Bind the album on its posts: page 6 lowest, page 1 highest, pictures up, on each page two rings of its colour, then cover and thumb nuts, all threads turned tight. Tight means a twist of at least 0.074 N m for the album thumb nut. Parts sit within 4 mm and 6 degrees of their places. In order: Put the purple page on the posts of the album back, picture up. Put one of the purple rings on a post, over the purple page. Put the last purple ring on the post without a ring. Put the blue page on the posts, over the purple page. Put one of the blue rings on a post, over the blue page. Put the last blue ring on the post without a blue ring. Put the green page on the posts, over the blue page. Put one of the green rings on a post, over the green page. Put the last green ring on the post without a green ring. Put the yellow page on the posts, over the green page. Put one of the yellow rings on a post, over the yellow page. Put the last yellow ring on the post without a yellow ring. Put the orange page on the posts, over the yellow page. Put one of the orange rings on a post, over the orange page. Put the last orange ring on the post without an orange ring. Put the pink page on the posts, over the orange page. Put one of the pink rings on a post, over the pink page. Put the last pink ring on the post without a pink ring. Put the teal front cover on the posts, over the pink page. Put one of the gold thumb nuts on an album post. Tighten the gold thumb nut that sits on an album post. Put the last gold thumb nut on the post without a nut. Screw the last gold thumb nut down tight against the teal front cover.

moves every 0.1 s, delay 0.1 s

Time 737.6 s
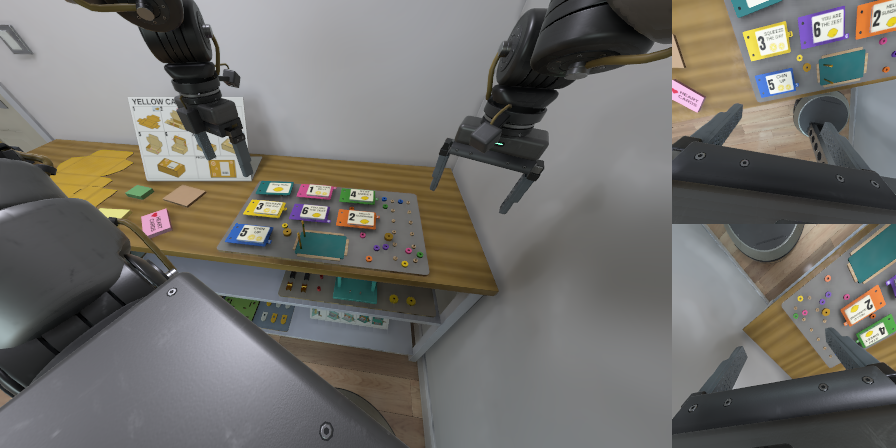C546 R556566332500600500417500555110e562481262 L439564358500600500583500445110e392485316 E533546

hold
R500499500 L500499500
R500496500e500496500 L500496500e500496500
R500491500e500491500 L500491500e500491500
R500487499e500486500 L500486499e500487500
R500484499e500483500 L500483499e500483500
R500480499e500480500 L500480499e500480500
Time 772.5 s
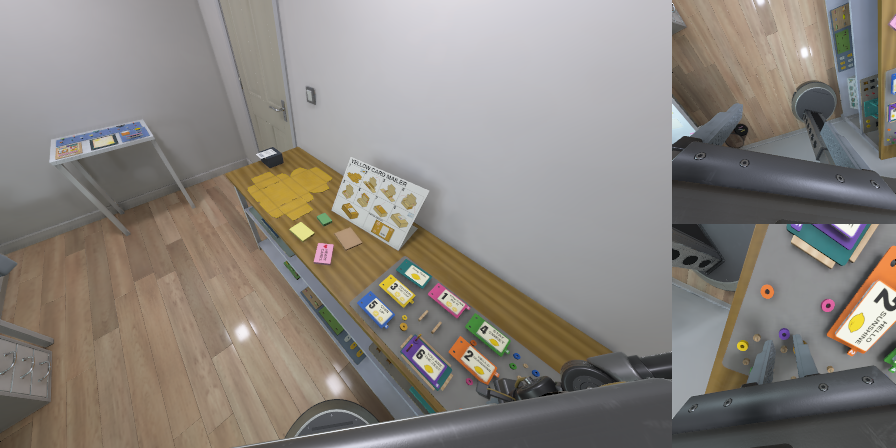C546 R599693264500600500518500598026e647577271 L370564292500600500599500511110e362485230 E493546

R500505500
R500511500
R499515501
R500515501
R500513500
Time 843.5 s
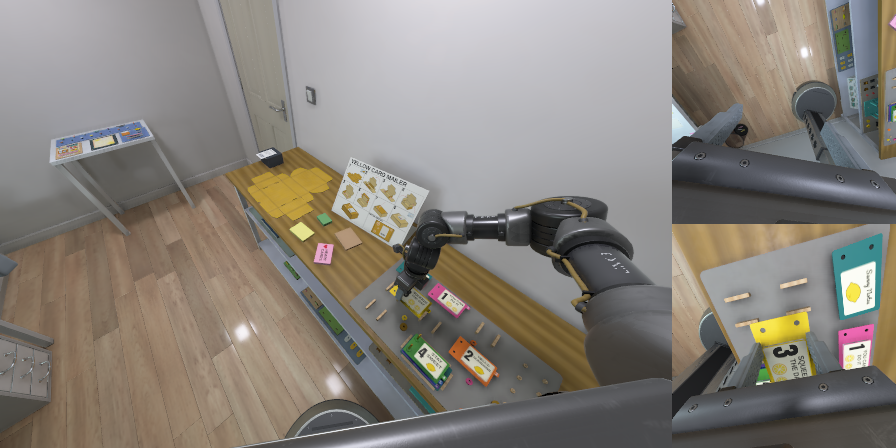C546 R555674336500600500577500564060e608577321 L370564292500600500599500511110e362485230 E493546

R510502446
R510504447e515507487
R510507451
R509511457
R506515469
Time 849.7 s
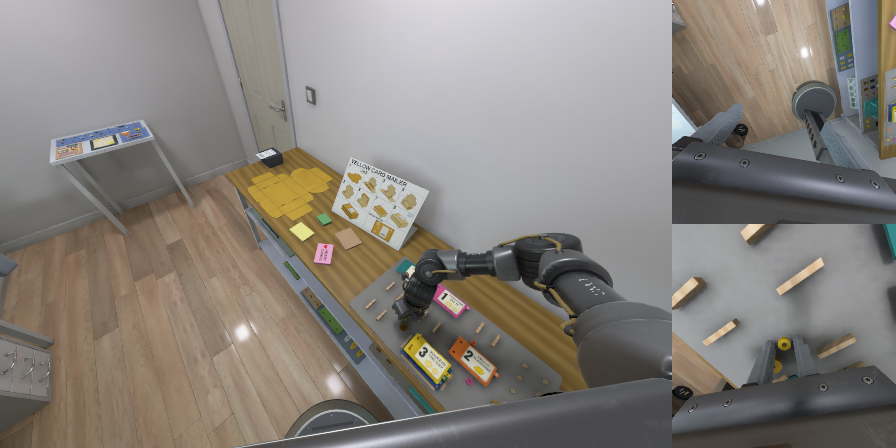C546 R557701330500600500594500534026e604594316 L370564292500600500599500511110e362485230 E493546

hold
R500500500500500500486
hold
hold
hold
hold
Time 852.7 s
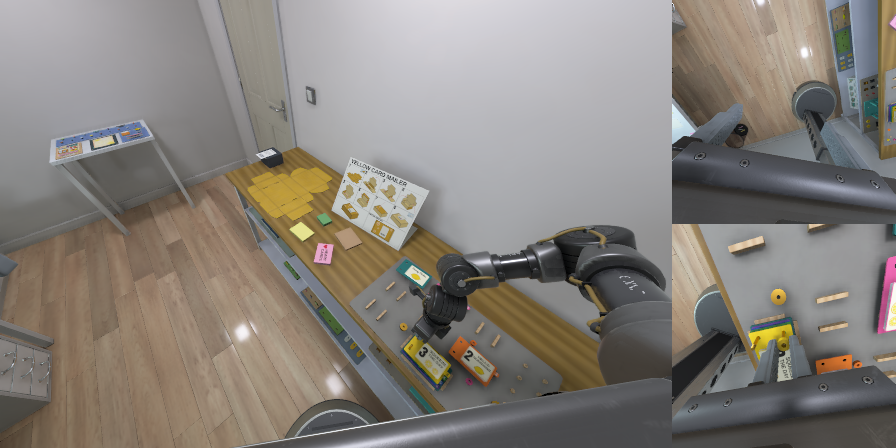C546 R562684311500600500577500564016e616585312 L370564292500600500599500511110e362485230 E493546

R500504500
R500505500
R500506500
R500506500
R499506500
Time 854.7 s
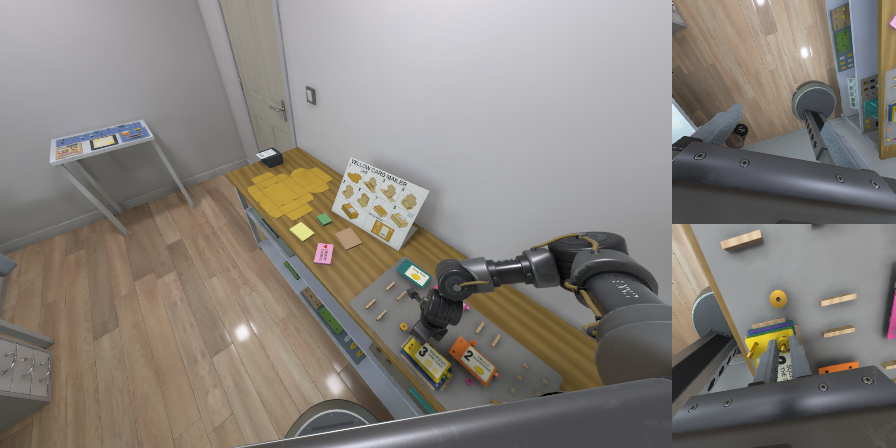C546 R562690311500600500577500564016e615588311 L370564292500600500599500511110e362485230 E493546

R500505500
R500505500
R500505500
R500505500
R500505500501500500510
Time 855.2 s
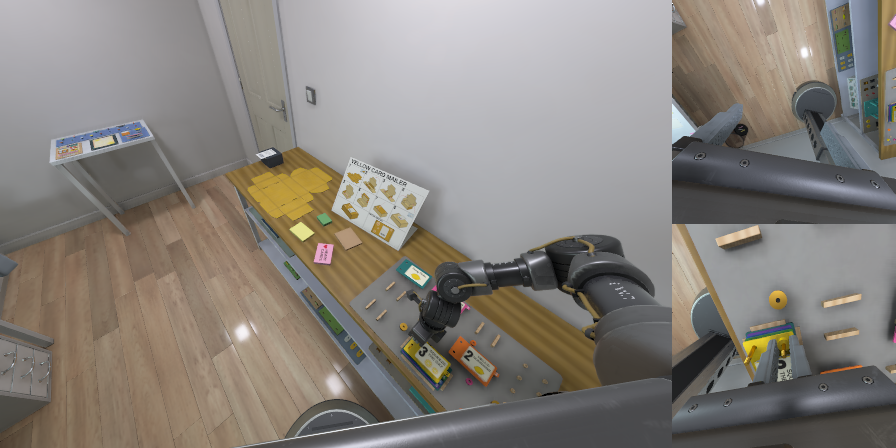C546 R562692311500600500577500564016e615590311 L370564292500600500599500511110e362485230 E493546

R500504500501500500507
R500502500500500500500
hold
hold
hold
R501489500
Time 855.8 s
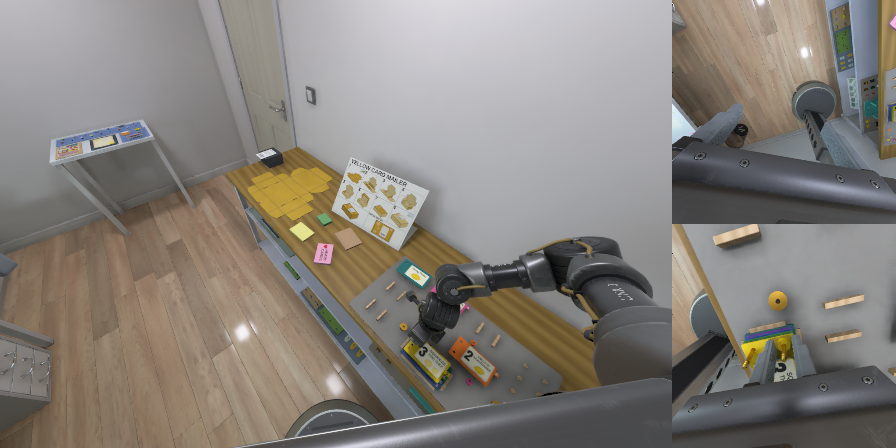C546 R562693311500600500577500564023e615590311 L370564292500600500599500511110e362485230 E493546

R501477499
R501466499
R502462496500500500503
R507469486
R514479474
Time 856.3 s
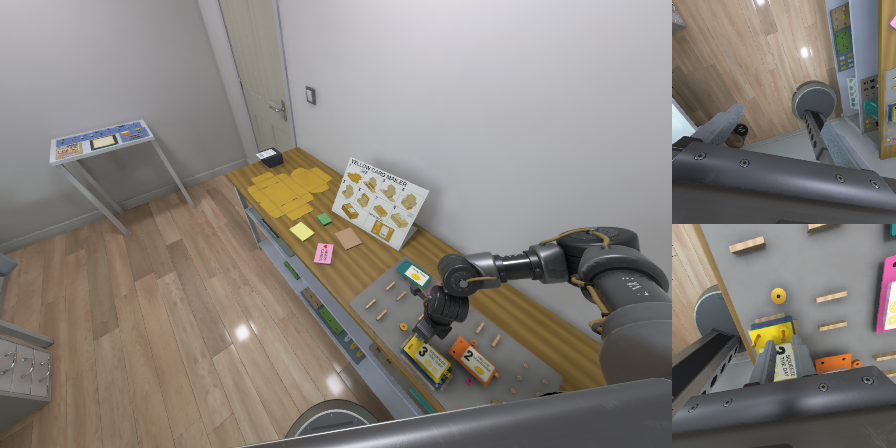C546 R563678308500600500577500564023e619582311 L371564292500600500599500511110e362485230 E493546

R521491463
R525500456e525500475
R526507453
R525509454
R525510454
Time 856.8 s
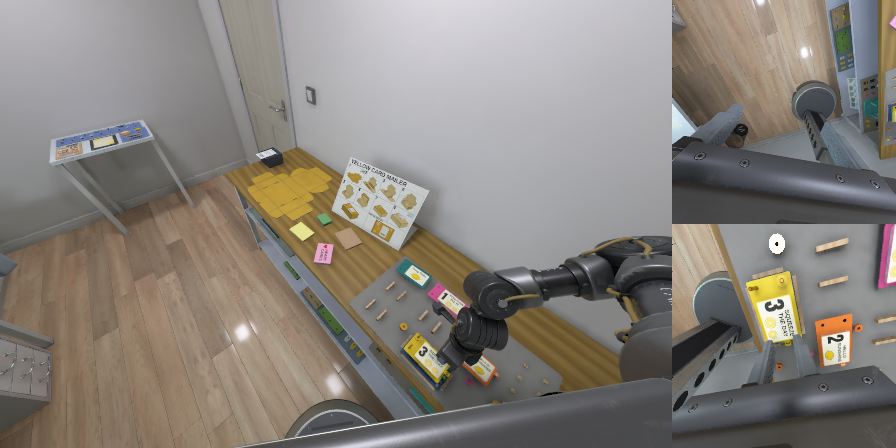C546 R574677289500600500577500564026e632582297 L370564292500600500599500511110e362485230 E493546

R524511455
R524511454
R525511454
R525511455
R525512457
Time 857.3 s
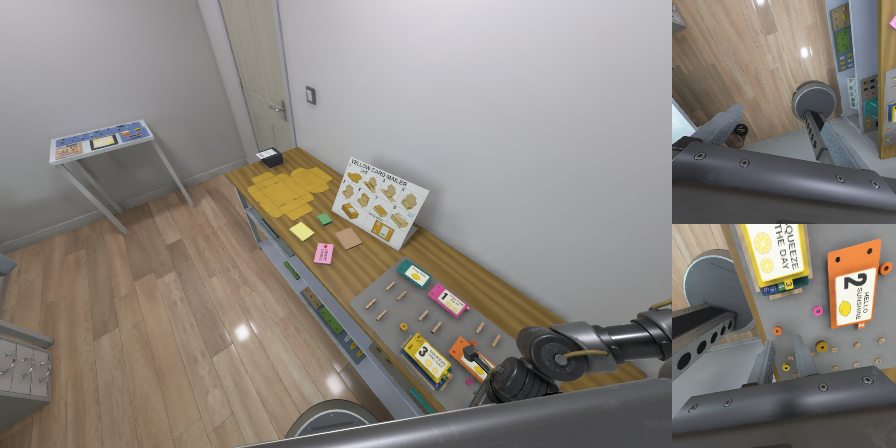C546 R587683265500600500577500564026e646580271 L370564292500600500599500511110e362485230 E493546

R523515459
R521518464e504501480
R514519476
R508518487
R503512495
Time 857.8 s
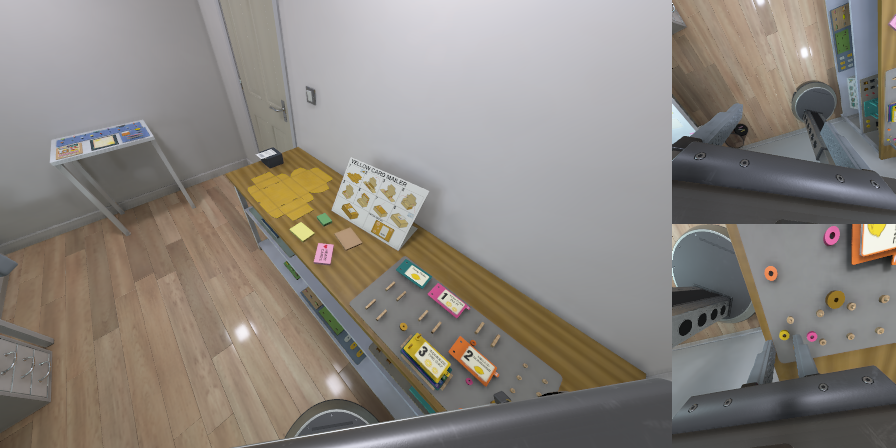C546 R597692247500600500577500564026e648581262 L370564292500600500599500511110e362485230 E493546

R500504499
hold
hold
R499505500
R499511501
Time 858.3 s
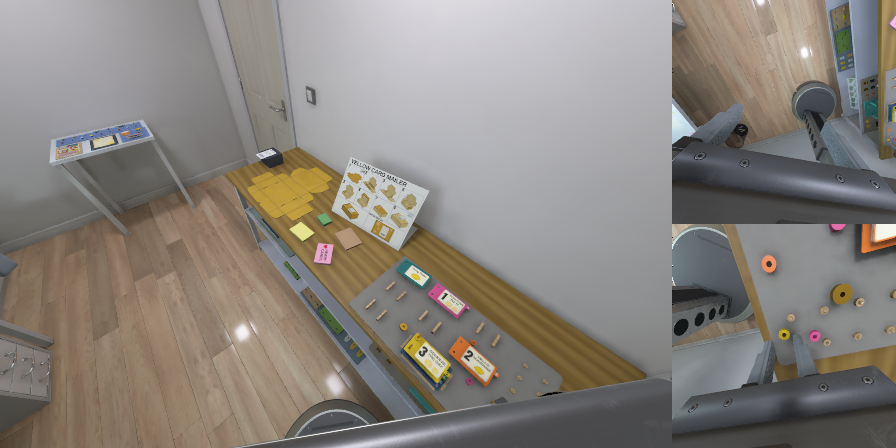C546 R597694246500600500577500564026e647582262 L370564292500600500599500511110e362485230 E493546

R500515501
R500515500
R499512500
R500508500
R500504500
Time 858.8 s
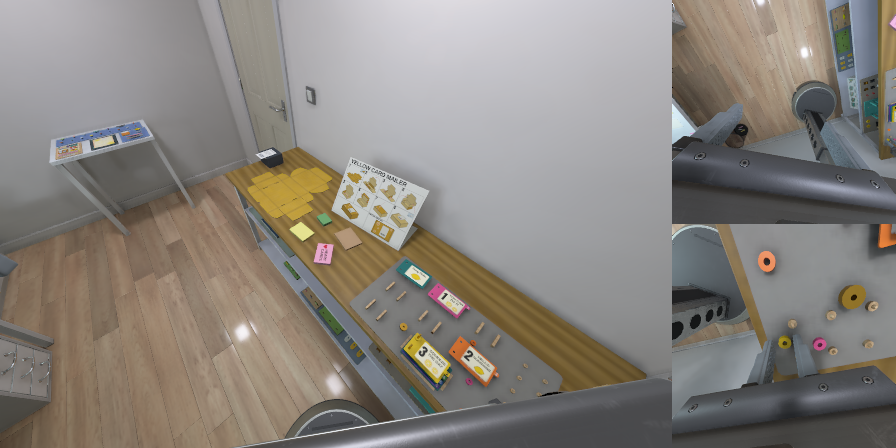C546 R597701246500600500577500564026e645588263 L370564292500600500599500511110e362485230 E493546

hold
R500500500
R500500500500500500486
hold
hold
hold
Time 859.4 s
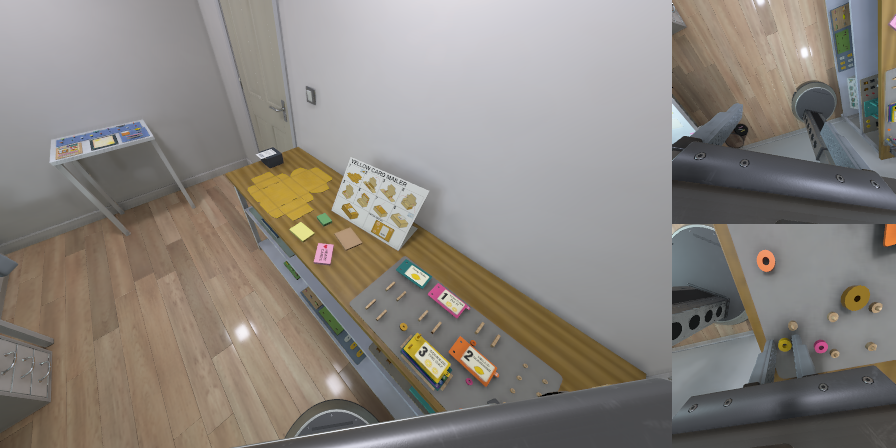C546 R597701246500600500577500564016e645588263 L370564292500600500599500511110e362485230 E493546

hold
R500500500500500500494
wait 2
R498490503
R495479507
R486474519
R476476531
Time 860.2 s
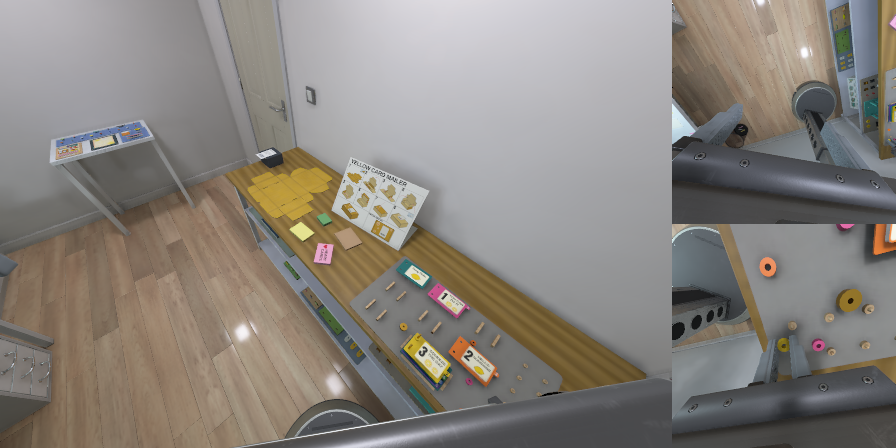C546 R595696248500600500577500564016e646584264 L370564292500600500599500511110e362485230 E493546

R468480539
R466483543
R467485544e472514556
R467486545
R467487545
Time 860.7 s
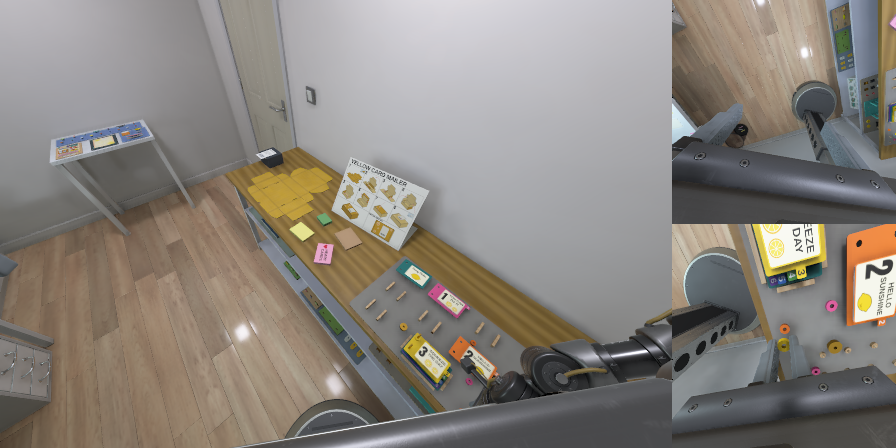C546 R579686269499600501577500564016e636588286 L370564292500600500599500511110e362485230 E493546

R467487544
R467487544
R466489544
R467493542e460492540
R469497539
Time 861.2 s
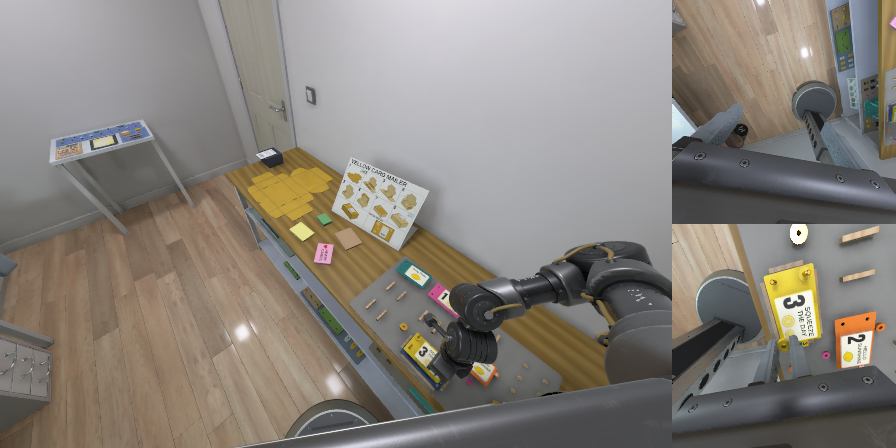C546 R562679293500600500577500564016e615587312 L370564292500600500599500511110e362485230 E493546

R477505529
R486511517
R495509506
hold
hold
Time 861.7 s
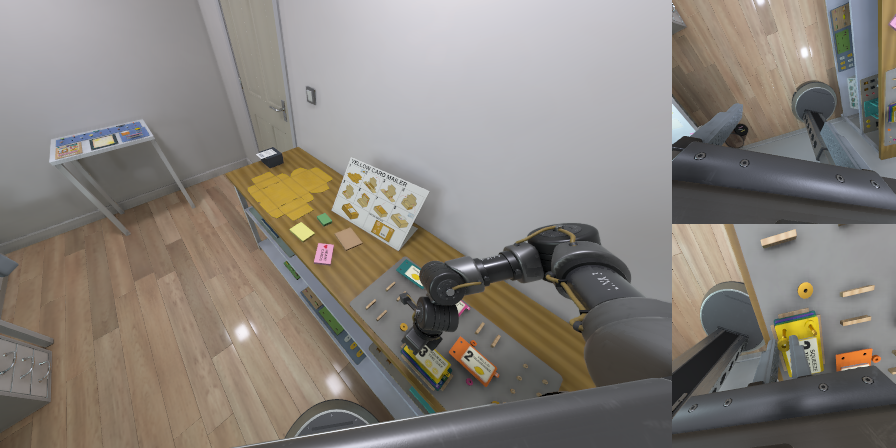C546 R553682304500600500577500564016e608588317 L370565292500600500599500511110e362485230 E493546

hold
hold
R500502500
R500503500
R500504500
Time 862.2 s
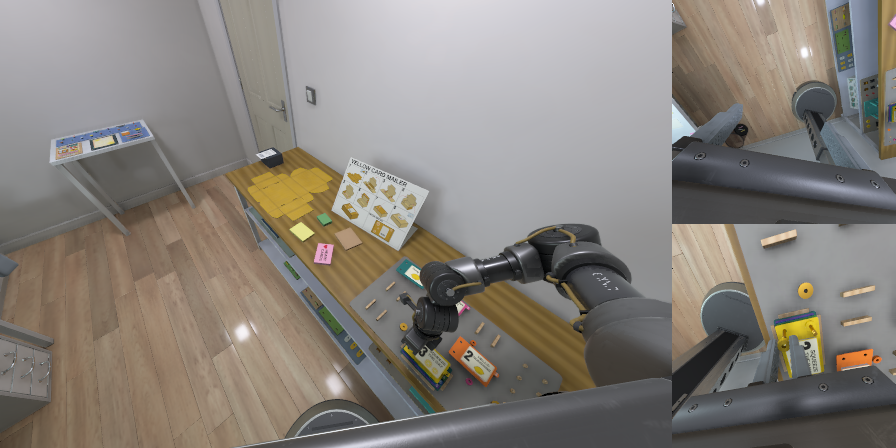C546 R553683304500600500577500564016e608588317 L371565292500600500599500511110e362485230 E493546

R500504500
R500504500
R500503500
R500504500
R500505500
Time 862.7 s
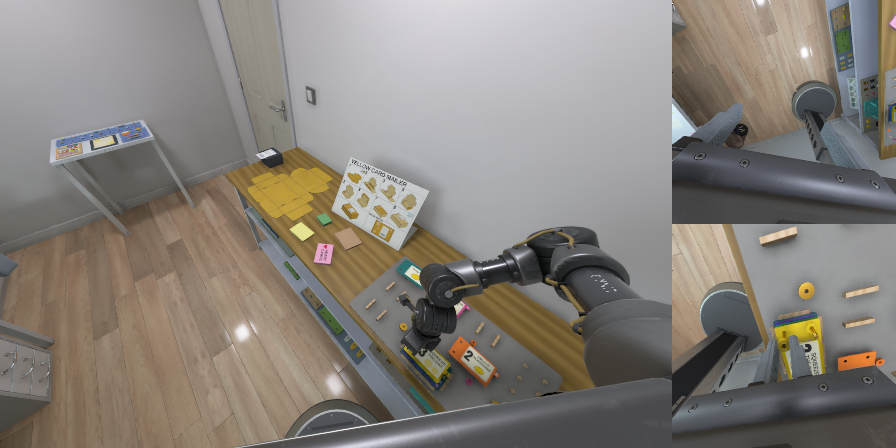C546 R553685304500600500577500564016e608590316 L370565292500600500599500511110e362485230 E493546

R500506500
R500506500
R500506499
R500506499
R500506500
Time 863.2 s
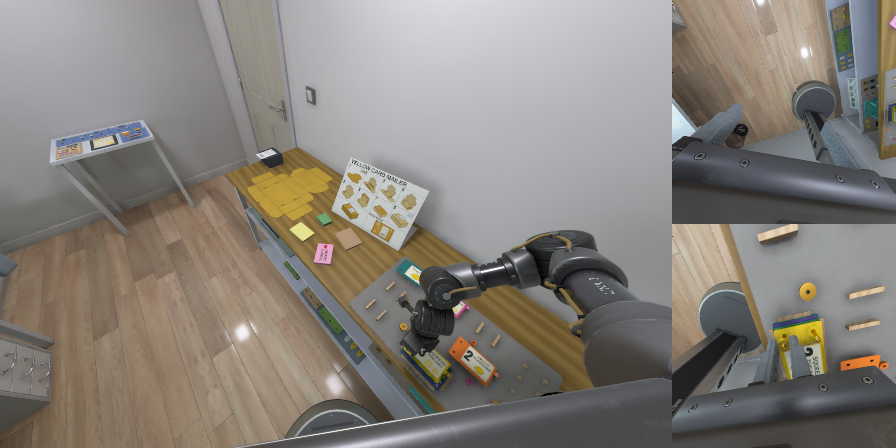C546 R553688304500600500577500564016e608592315 L370564292500600500599500511110e362485230 E493546

R500505500
R500505500
R500506500
R500506500
R501506500
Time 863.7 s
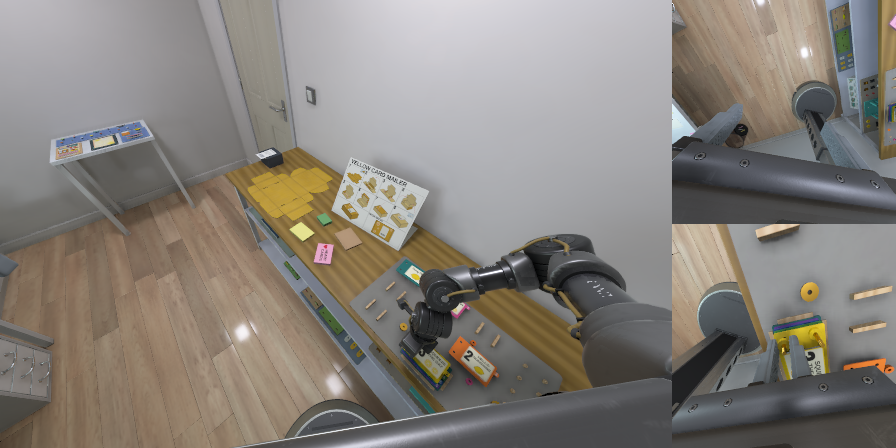C546 R553691304500600500577500564016e608594314 L370564292500600500599500511110e362485230 E493546

R500506500
R500505500500500500510
R500503500500500500507
R500502500
hold
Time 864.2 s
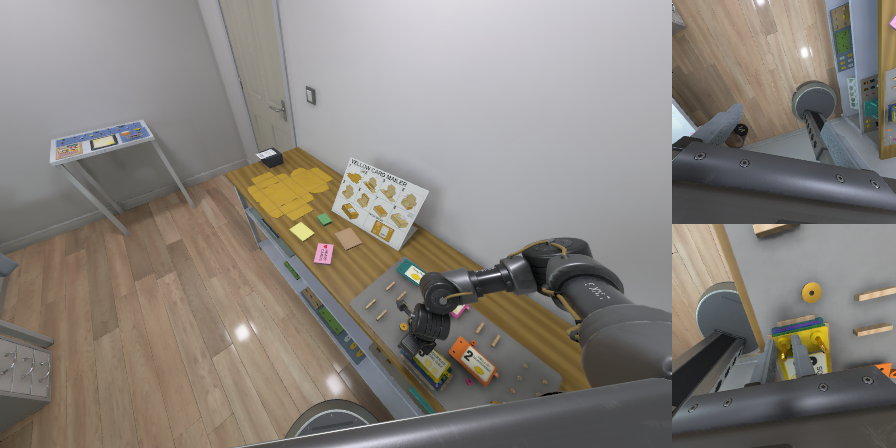C546 R553693304500600500577500564023e608595313 L370564292500600500599500511110e362485230 E493546

hold
hold
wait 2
R501487500
R501474500
R502464500
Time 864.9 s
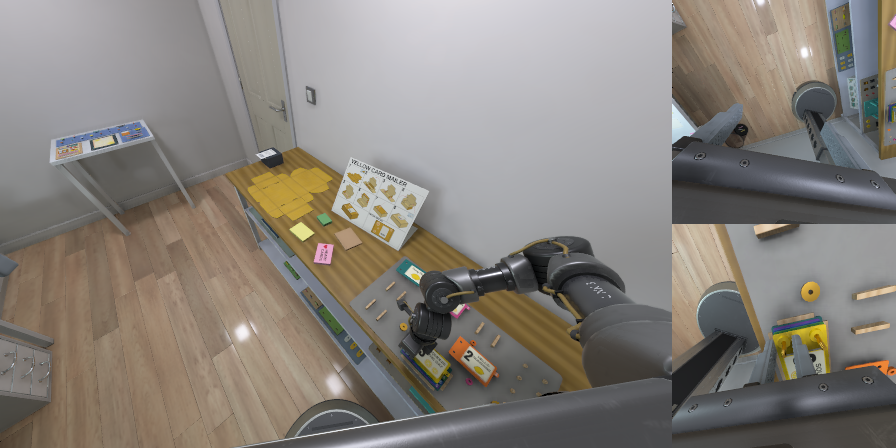C546 R553688304500600500577500564023e608592314 L370564292500600500599500511110e362485230 E493546

R507462499500500500540
R522470499500500500540e522473497
R538483498500500500540
R550496496499500500540
R555505496499500500529
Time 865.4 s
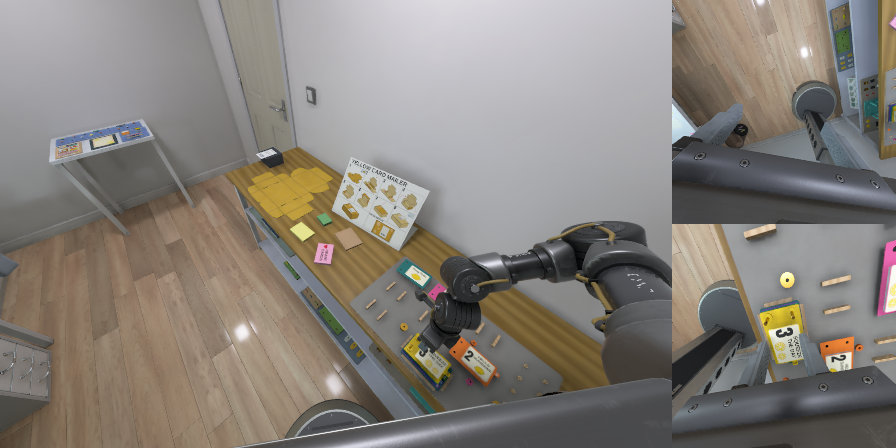C546 R568676303500600500577500564056e624580308 L371565292500600500599500511110e363485230 E493546

R556512497
R554516497
R549521498
R542526498
R528527498
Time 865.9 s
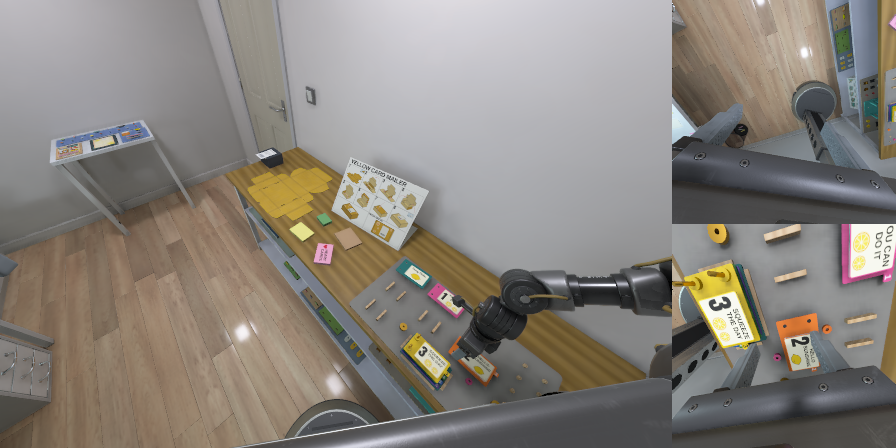C546 R594686301500600499577501564070e640576287 L370564292500600500599500511110e362485230 E493546

R514523499501500500500
R505514500
hold
R499500500
hold
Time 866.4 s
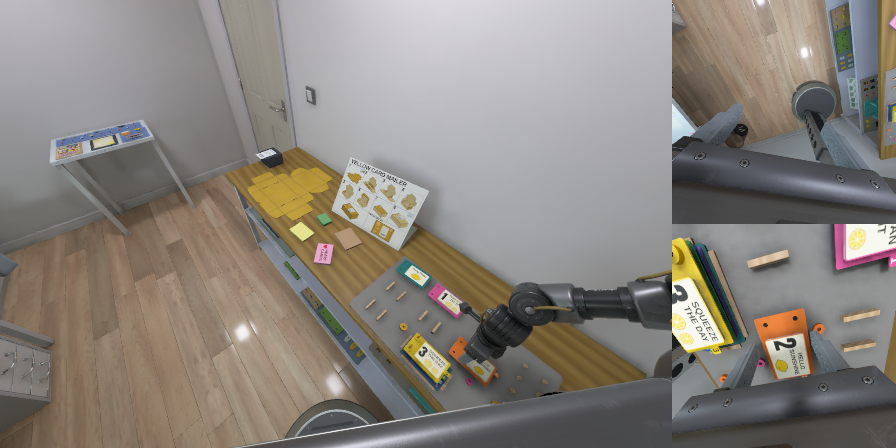C546 R598692301500600500577500564070e640578285 L370564292500600500599500511110e362485230 E493546

R500501500
R500507500
R500512500
R500513500e495506506
R499510500
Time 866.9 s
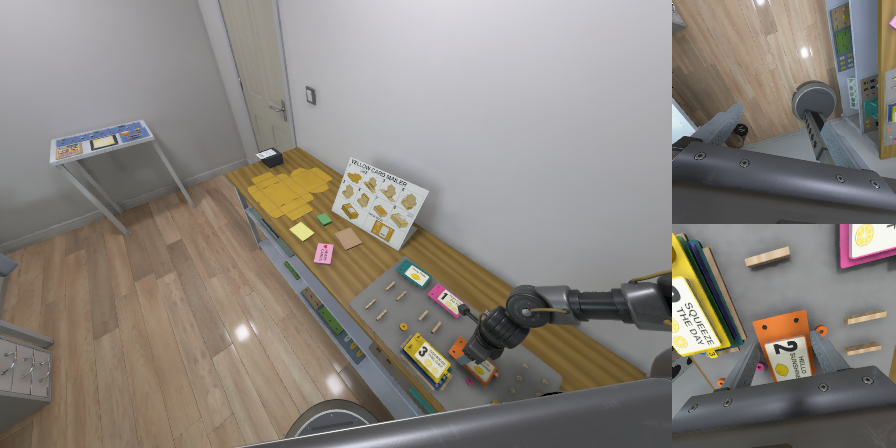C546 R598696301500600500577500564070e639580287 L370564292500600500599500511110e362485230 E493546

R500505500
hold
R500500500
R500500500500500500488
hold
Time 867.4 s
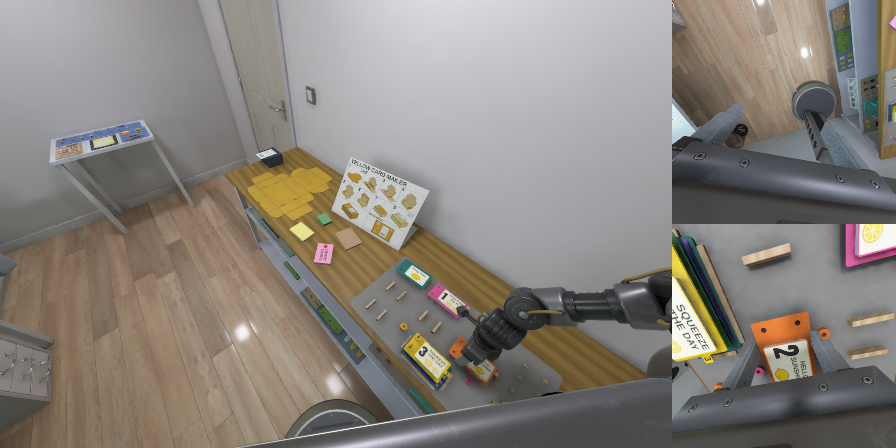C546 R598697301500600500577500564068e638581288 L370564292500600500599500511110e362485230 E493546

hold
hold
hold
hold
R499491500
R497480500
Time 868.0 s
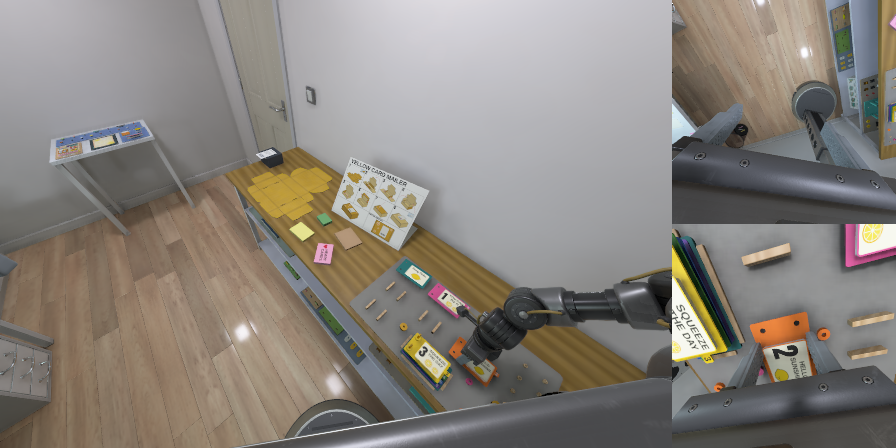C546 R598697301500600500577500564060e639580287 L370564292500600500599500511110e362485230 E493546

R489470501
R481465501
R469467501
R459474501
R452482502
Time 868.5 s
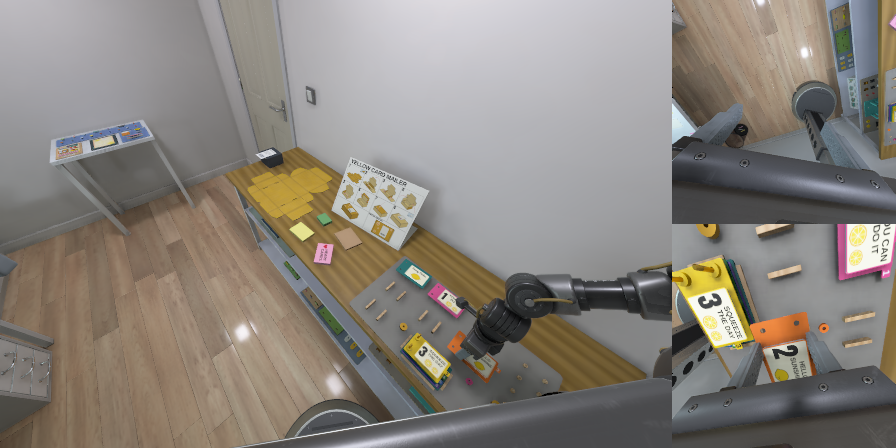C546 R588681301500600501577500564060e637576293 L370564292500600500599500511110e362485230 E493546

R450489503e464512543
R452496503500501500500e458514542
R457502502e458515536
R471509500
R484513499
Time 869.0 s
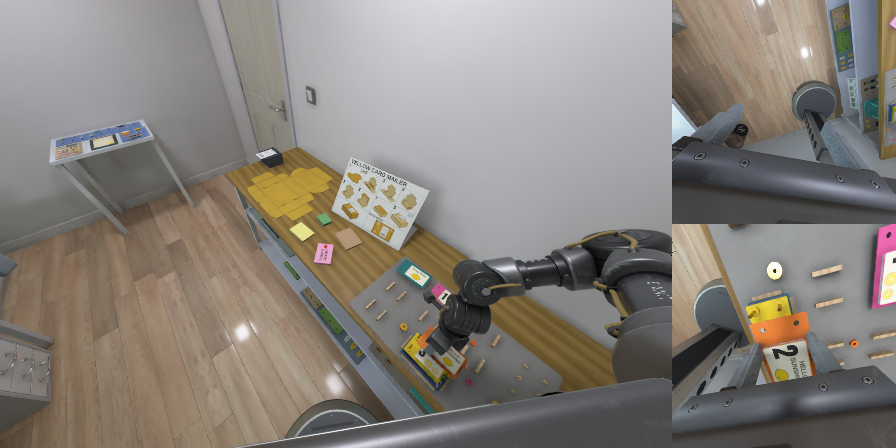C546 R564678302500600501577500563060e619584311 L371564292500600500599500511110e362485230 E493546

R495509499
R499503500
hold
R500500500
hold
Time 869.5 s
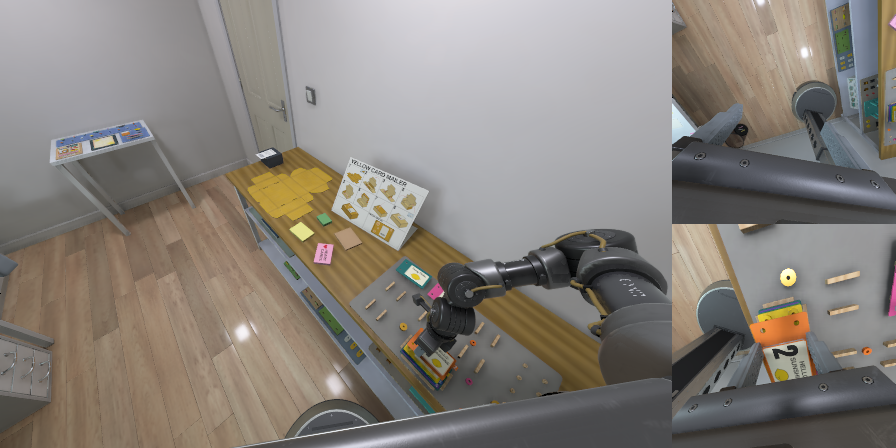C546 R561681303500600500577500563060e617586311 L370564292500600500599500511110e362485230 E493546

R499502500
R500503500
R501504500
R501504500
R500504500
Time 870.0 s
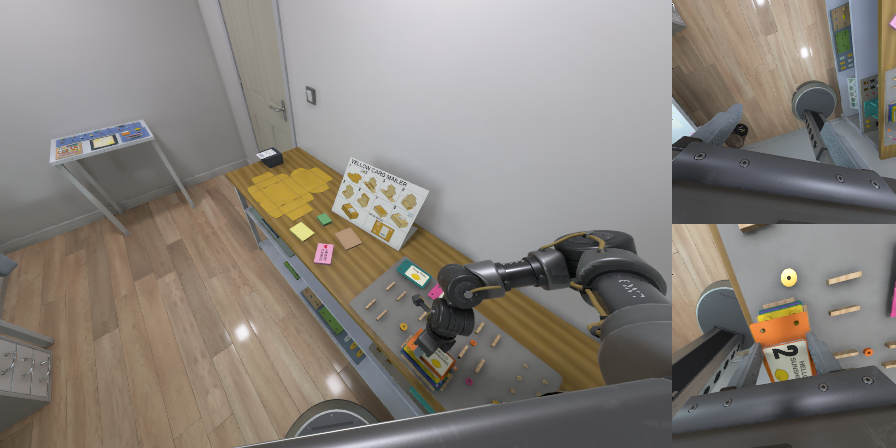C546 R562683303500600500578500563060e617587311 L370564292500600500599500511110e362485230 E493546

R500503500
R500504499
R500505499
R500506499
R500505500
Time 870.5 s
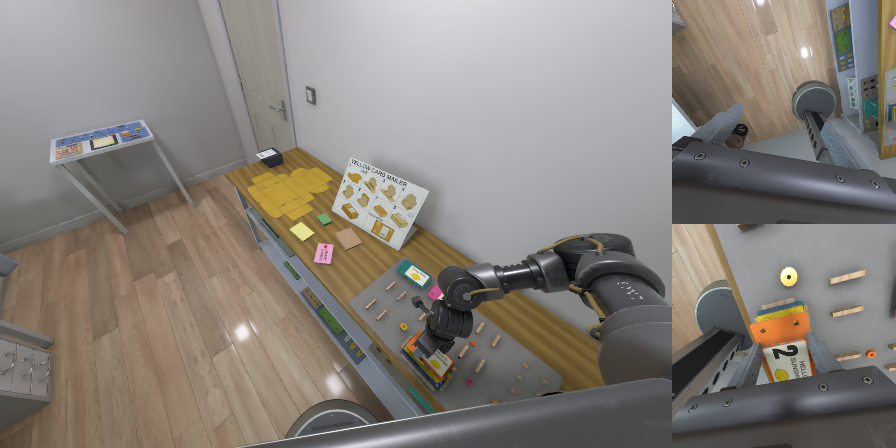C546 R562685302500600500578500563060e617588310 L370564292500600500599500511110e362485230 E493546

R500505500
R500505500
R500506500
R500506500
R500505500
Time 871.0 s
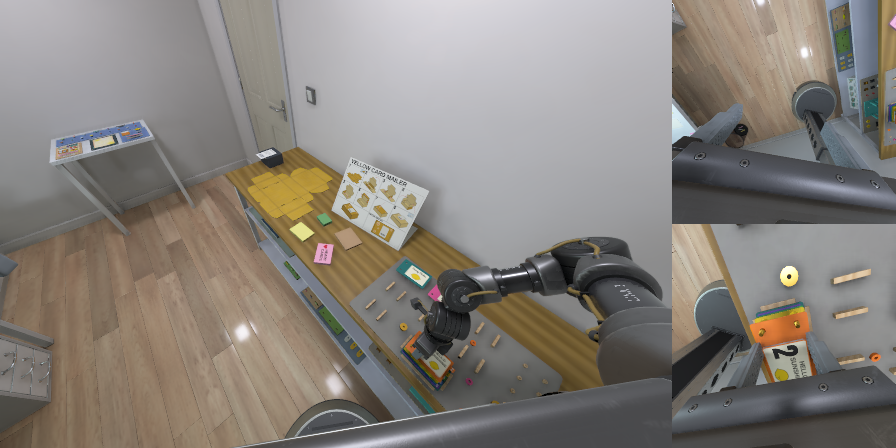C546 R562688302500600500578500563060e617590309 L370564292500600500599500511110e362485230 E493546

R500505500
R500505500
R500505500500500500508
R500504500
hold
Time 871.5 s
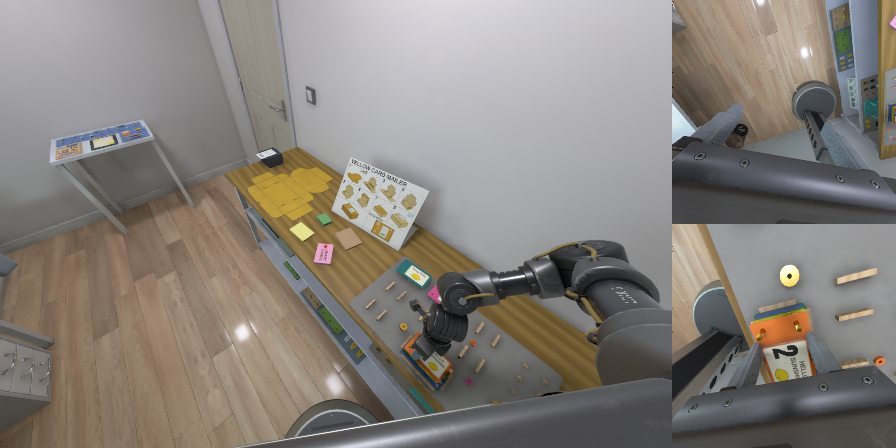C546 R562691302500600500578500563061e616591309 L370564292500600500599500511110e362485230 E493546

hold
hold
hold
R500488500
R500476500
R502467497
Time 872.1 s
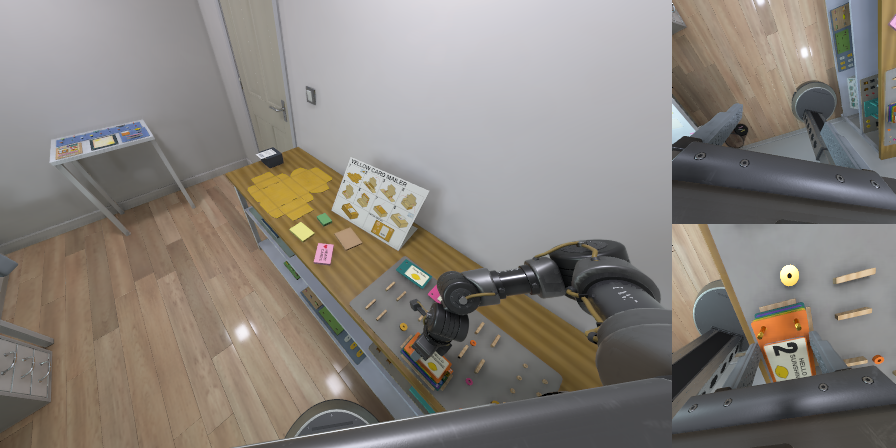C546 R561686302500600501577500563068e617589310 L370564292500600500599500511110e362485230 E493546

R505467491499500499460
R512475479499500499460
R519488466500500500463
R525501457e525502473
R527508454500499500500
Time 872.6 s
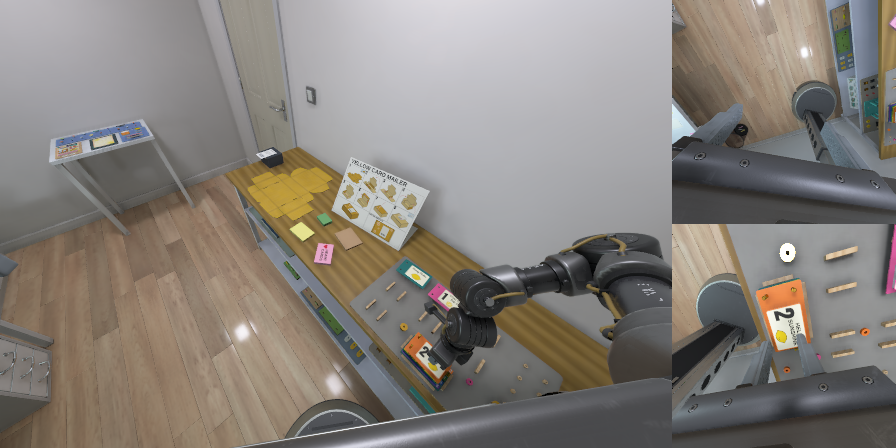C546 R569676289500600500578500563026e625584304 L371565292500600500599500511110e363485230 E493546

R526514454
R525519455
R522524460
R519528467
R513527479
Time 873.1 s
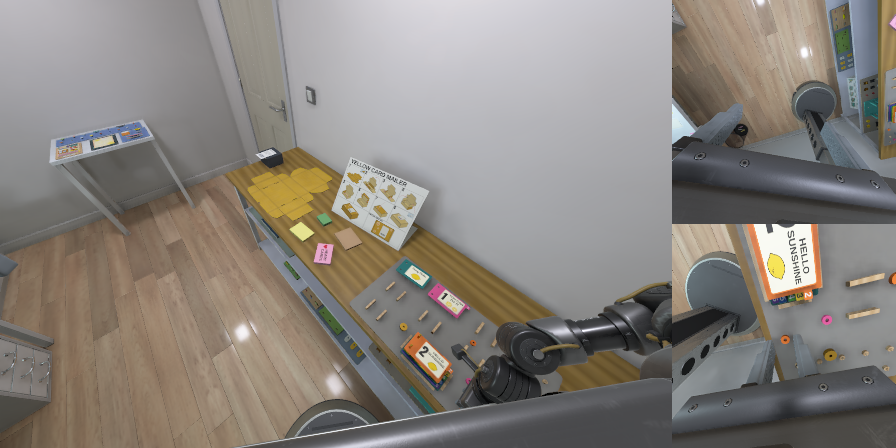C546 R581689266501600500577500564026e639588281 L370564292500600500599500511110e362485230 E493546

R508523489
R502513498
hold
hold
R499500500
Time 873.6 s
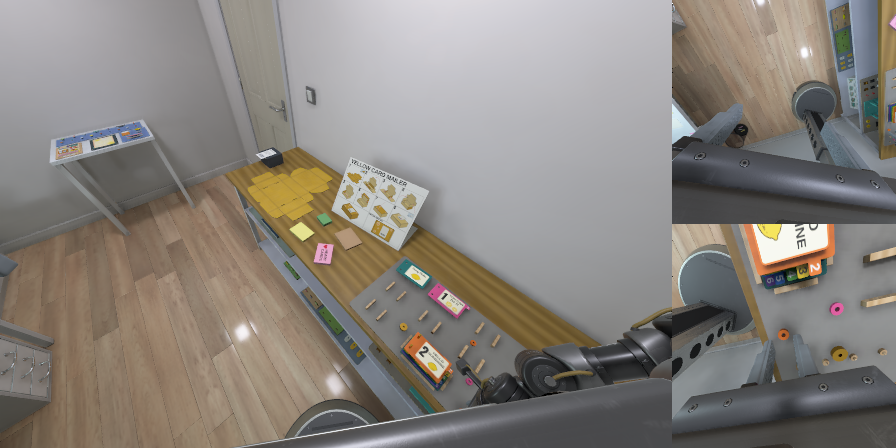C546 R583693265500600500577500564026e640590276 L370564292500600500599500511110e362485230 E493546

hold
hold
R500505500
R499511500
R499515500
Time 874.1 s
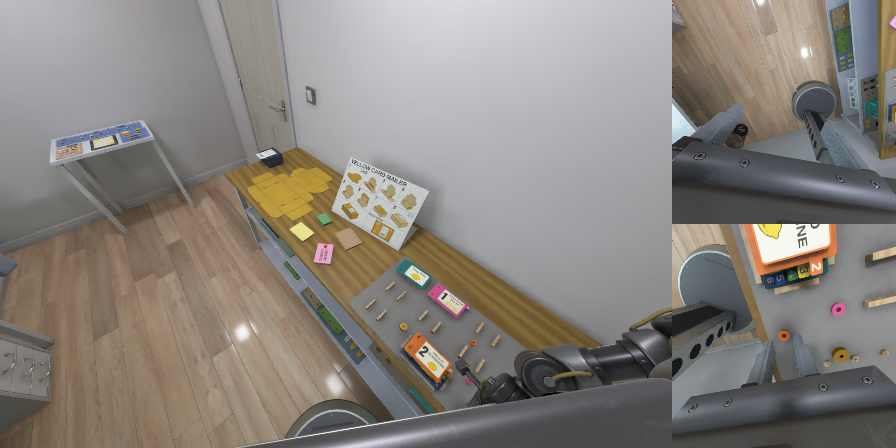C546 R582696265500600500577500564026e639591276 L370564292500600500599500511110e362485230 E493546

R500515500
R500512500
R500508500e496504504
R500505500
hold
